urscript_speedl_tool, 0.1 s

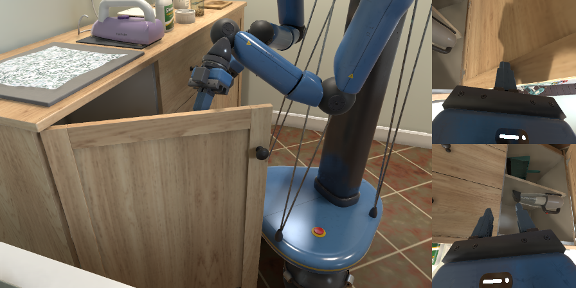R -13 416 1092, -68 73 11, 8 22 -97, 50. L -45 379 747, -30 76 -58, 75 -18 -63, 0. Camera 702, 0 52 86, 100 0 0

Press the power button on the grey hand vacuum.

speedl(in_tool([-0.087, 0.102, 0.117, -0.06, -0.25, 0.07]), a=5) # right
rq_move(161) # right
speedl(in_tool([-0.076, 0.174, 0.117, -0.28, -0.09, 0.11]), a=5) # left
rq_move(255) # left
